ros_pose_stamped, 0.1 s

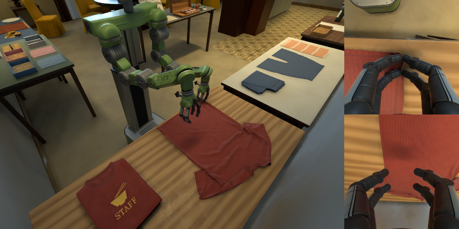R 670 -165 1030, 21 0 -98, 1 100 0, 49, tips 18 -33 147, 18 33 146, -18 33 147, -18 -33 147. L 508 217 823, -1 0 -100, 9 100 0, 0, tips 18 8 144, 18 -7 143, -18 -8 144, -18 8 144. Base. Camera 1022 -699 1694, -48 52 -71, 75 67 -2
right_pose: {position: {x: 0.6696, y: -0.1654, z: 1.0300}, orientation: {x: 0.003, y: 0.995, z: -0.001, w: 0.104}}
right_gripper: {position: 0.0494}
right_thumb: {thumb_x: 0.0184, thumb_y: -0.0329, thumb_z: 0.1467}
right_index: {index_x: 0.0184, index_y: 0.0326, index_z: 0.1464}
right_middle: {middle_x: -0.0184, middle_y: 0.0329, middle_z: 0.1469}
right_ring: {ring_x: -0.0184, ring_y: -0.0326, ring_z: 0.1466}
left_pose: {position: {x: 0.5082, y: 0.2171, z: 0.8225}, orientation: {x: -0.044, y: -0.999, z: 0.000, w: 0.003}}
left_gripper: {position: 0.0000}
left_thumb: {thumb_x: 0.0182, thumb_y: 0.0085, thumb_z: 0.1438}
left_index: {index_x: 0.0184, index_y: -0.0065, index_z: 0.1428}
left_middle: {middle_x: -0.0184, middle_y: -0.0076, middle_z: 0.1438}
left_ring: {ring_x: -0.0184, ring_y: 0.0076, ring_z: 0.1440}
base: {forward: 0.0000, left: 0.0000, turn_left: 0.000}

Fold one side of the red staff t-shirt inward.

right_pose: {position: {x: 0.6694, y: -0.1656, z: 1.0300}, orientation: {x: 0.003, y: 0.995, z: -0.001, w: 0.104}}
right_gripper: {position: 0.0493}
right_thumb: {thumb_x: 0.0184, thumb_y: -0.0326, thumb_z: 0.1467}
right_index: {index_x: 0.0184, index_y: 0.0328, index_z: 0.1464}
right_middle: {middle_x: -0.0184, middle_y: 0.0332, middle_z: 0.1469}
right_ring: {ring_x: -0.0184, ring_y: -0.0329, ring_z: 0.1466}
left_pose: {position: {x: 0.5088, y: 0.2108, z: 0.8218}, orientation: {x: -0.057, y: -0.998, z: 0.000, w: 0.001}}
left_thumb: {thumb_x: 0.0182, thumb_y: -0.0168, thumb_z: 0.1277}
left_index: {index_x: 0.0184, index_y: 0.0281, index_z: 0.1186}
left_middle: {middle_x: -0.0184, middle_y: 0.0295, middle_z: 0.1175}
left_ring: {ring_x: -0.0184, ring_y: -0.0302, ring_z: 0.1169}
base: {forward: 0.0036, left: -0.0053, turn_left: 0.021}
